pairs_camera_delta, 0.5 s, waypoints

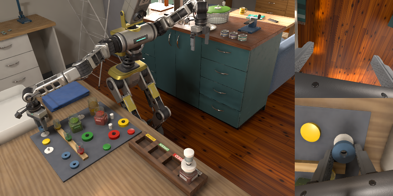R -568 158 1340, 8 83 55, -86 -23 46, 41. L 301 -304 1419, 8 83 56, 76 -41 51, 110. Base. Camera 894, -8 -83 -56

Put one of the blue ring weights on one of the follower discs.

R: position x=+2 y=+16 z=+10 grip=-8 | L: position x=+0 y=+0 z=+0 | base forward=+0 left=+0 turn_left=+0.0
